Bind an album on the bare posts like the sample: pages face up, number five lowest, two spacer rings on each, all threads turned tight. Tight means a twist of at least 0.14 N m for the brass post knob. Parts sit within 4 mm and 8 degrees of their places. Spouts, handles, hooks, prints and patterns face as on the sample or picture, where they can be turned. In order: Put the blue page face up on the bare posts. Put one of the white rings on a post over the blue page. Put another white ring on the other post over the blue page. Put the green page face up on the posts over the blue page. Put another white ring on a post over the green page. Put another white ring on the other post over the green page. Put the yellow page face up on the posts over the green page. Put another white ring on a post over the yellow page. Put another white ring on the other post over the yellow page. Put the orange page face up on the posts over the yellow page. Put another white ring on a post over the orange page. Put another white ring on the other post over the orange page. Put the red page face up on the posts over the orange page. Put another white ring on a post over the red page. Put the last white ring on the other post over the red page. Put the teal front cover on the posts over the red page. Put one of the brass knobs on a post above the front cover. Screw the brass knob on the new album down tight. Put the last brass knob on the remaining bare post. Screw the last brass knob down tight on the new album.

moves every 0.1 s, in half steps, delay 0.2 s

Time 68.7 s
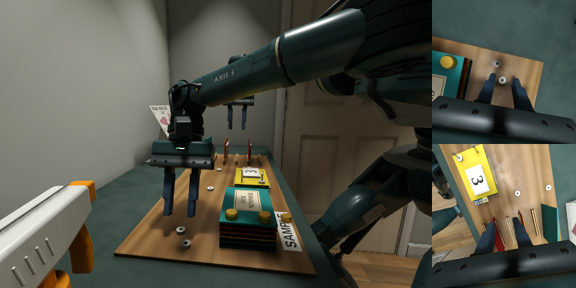C512 R516524429497599490402499520034e566462492 L484552331495592462401500514032e546483309

R475534591514492498500
R482532570512494498500
R489522546508496498500
R493512522
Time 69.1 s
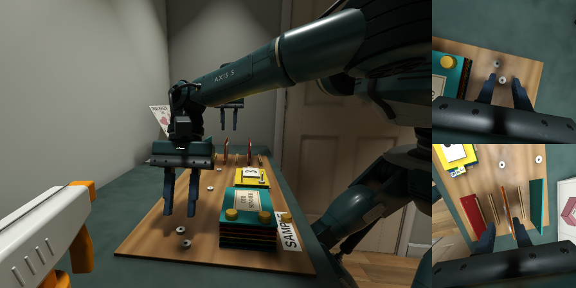C512 R511529448499600498401499514034e571467495 L484552331495592462401500514032e546483309

hold
hold
hold
hold
L500508500
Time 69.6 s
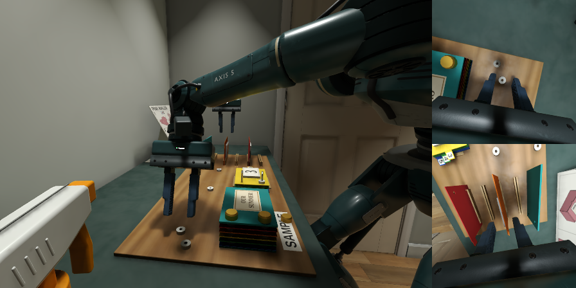C512 R511531451499600500401499514034e571467495 L484552331495592462401500514032e546483309

L500518500
L502528500
L502534500
L500528500
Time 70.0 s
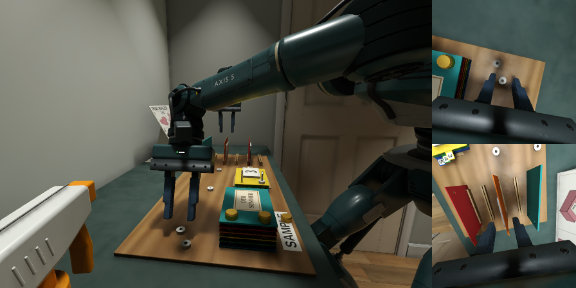C512 R511531451499600500401499514034e571467495 L484555331495592462401500514032e546485310

L498518500
L498508500502500500500
hold
hold
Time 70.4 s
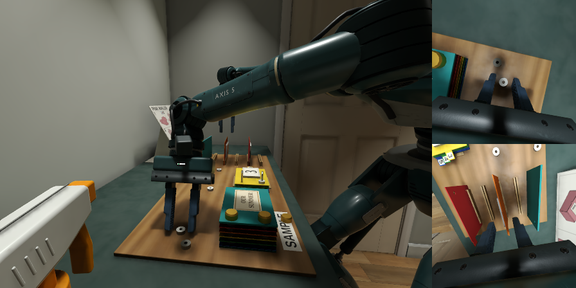C512 R511531451499600500401499514034e571467495 L484559331495593463401500514032e547488311

L502500500500500500480
hold
hold
hold
